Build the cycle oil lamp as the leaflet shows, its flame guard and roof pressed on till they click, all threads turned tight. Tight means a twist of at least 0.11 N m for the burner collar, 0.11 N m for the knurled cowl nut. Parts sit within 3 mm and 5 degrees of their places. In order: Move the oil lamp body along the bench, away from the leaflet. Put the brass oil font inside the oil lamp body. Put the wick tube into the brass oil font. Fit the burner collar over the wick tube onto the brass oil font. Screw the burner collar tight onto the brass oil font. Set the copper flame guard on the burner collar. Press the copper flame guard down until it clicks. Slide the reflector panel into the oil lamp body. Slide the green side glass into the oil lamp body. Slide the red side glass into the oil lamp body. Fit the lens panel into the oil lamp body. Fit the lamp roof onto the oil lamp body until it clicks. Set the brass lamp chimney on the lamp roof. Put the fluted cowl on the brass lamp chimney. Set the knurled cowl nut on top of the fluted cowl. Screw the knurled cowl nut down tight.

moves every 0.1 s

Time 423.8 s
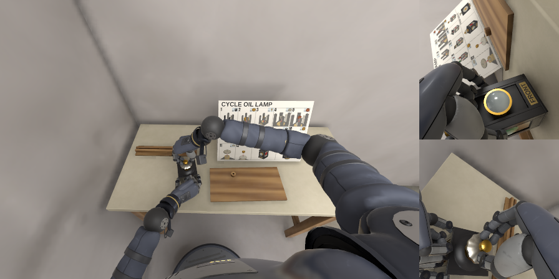C551 R476636333501600501400501505018t514531624i524564625m506564624r490541559l478541553e577591316 L477658325483545588402500481044t514493624i514412626m506455563r490457556l478459551e433630206

R500500502499454501500m501501501r500500502l500500502
R500499501500466501500t501499501i500501501r500500502l501498503
R500499500500485500500r499501504l501498503
Rr499500504l501499504
Rl500500502
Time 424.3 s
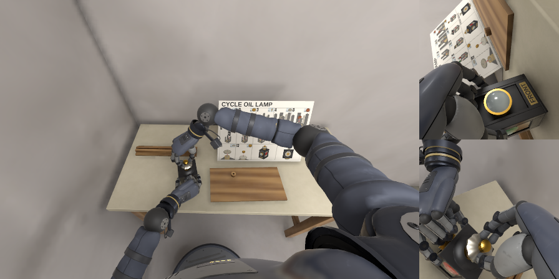C551 R476636333500600500409500458021t515529625i524565626m507565625r490541563l479539558e571587320 L477658325483545588402500481044t514493624i514412626m506455563r490457556l478459551e433630206

Rt500502500i500498500m500499500r500499503l500500502
Rt500504499i499497499
Rt501510497i499494498m500495498r500499500l501500499
Rt500503499i500498499m500498499r500500501l501500500
Rt500508498i500495499m500496499r500500499l500501499
Rt501514496i499493498m499494498r500500497l500500497
